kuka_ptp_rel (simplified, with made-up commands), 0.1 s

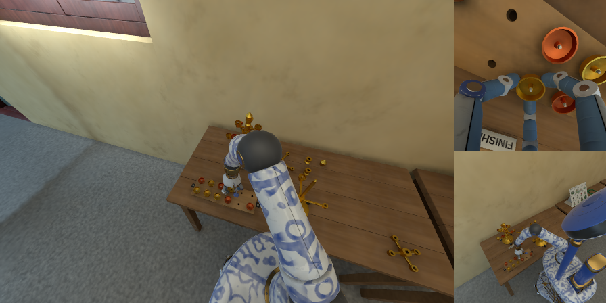R joints -52 50 -6 103 10 27 -59, 369 340 33, 0 0 -100, -15 99 0, 32, tips 0 -24 146, 21 13 146, -20 11 146. Torso joints 545. Base. Camera 9 185 828, 57 28 -78, 44 -90 0

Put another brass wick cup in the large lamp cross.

PTP_REL {A1 0.00, A2 -1.12, A3 -0.11, A4 0.46, A5 -0.20, A6 0.66, A7 0.07}
GRIP(17.2)
SET_thumb({thumb_x 0.0, thumb_y -3.3, thumb_z 0.9})
SET_index({index_x 4.0, index_y 1.6, index_z 1.8})
SET_middle({middle_x -4.1, middle_y 2.3, middle_z 3.3})
